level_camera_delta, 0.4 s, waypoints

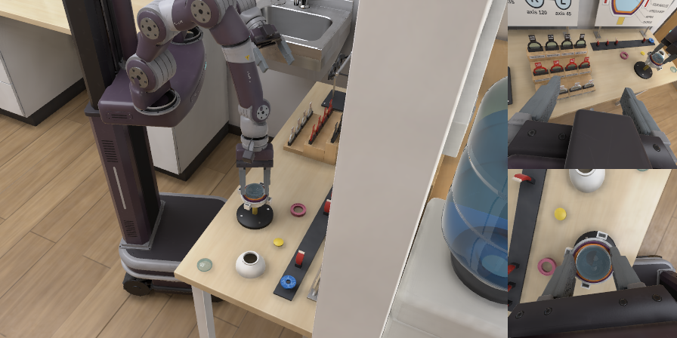R -5 949 949, -1 95 -30, -100 -1 -1, 52. L 67 819 1369, 46 54 -71, -79 -11 -60, 94. Base. Camera 1062, 0 68 73, 100 1 0

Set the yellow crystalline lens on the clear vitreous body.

R500496500500500500511 L500500500 B500500500
